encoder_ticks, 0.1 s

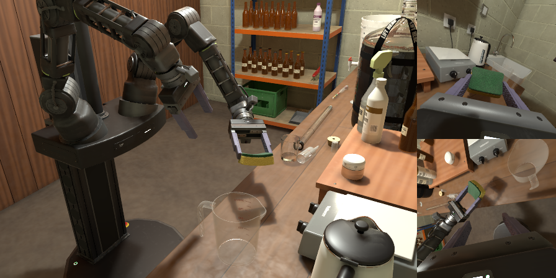R joints -37 24 -44 87 24 68 -14, 565 -134 1129, 15 43 -89, 6 -90 -43, 85. L joints -26 53 -35 103 -57 -64 36, 669 -12 999, 61 -76 -23, -76 -64 10, 80. Torso joints 595. Camera 1083 -858 1512, -50 74 -44, 84 55 -4
1624,2316,1548,3041,2322,2825,1889,85,1751,2650,1650,3225,1402,1321,2454,80,595

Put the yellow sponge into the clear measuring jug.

1701,2341,1604,3043,2448,2788,1798,79,1798,2650,1650,3188,1310,1222,2473,79,595
